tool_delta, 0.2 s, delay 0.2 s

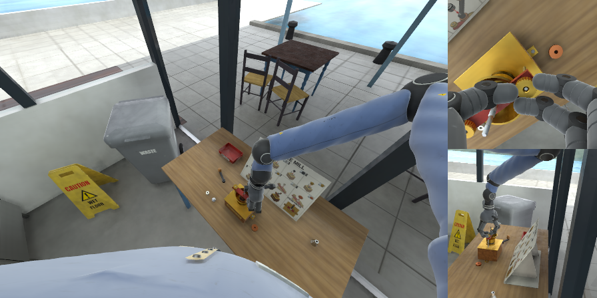R 135 784 311, -1 100 -1, 3 -1 -100, 5, tips 0 -17 158, 15 21 161, -15 0 155. Camera 955, 0 77 64, 100 0 0

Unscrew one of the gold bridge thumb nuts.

R506502496500500456495t500507496i500490495m500502502
